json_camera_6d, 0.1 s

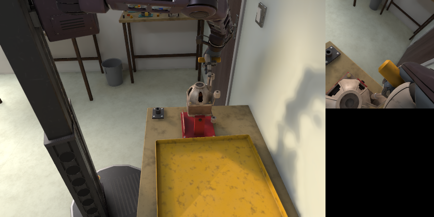R 181 -148 959, -5 95 30, -4 -30 95, 55, tips 11 -11 103, 18 35 55, 3 80 105, -7 30 52, -16 27 51. Base. Camera 767, -4 -78 -62
{"arm": {"position": [0.181, -0.148, 0.959], "rotation": [-0.998, -0.036, -0.058, -0.045, -0.302, 0.952], "gripper": 0.055, "thumb": [0.011, -0.011, 0.103], "index": [0.018, 0.035, 0.055], "middle": [0.003, 0.080, 0.105], "ring": [-0.007, 0.030, 0.052], "little": [-0.016, 0.027, 0.051]}, "base": [0.000, 0.000, 0.000]}

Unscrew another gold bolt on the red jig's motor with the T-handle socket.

{"arm": {"position": [0.173, -0.153, 0.966], "rotation": [-0.909, -0.315, 0.274, 0.364, -0.279, 0.889], "gripper": 0.057, "thumb": [0.011, -0.010, 0.103], "index": [0.018, 0.037, 0.052], "middle": [0.004, 0.080, 0.105], "ring": [-0.007, 0.033, 0.049], "little": [-0.015, 0.027, 0.050]}, "base": [0.000, 0.000, 0.000]}
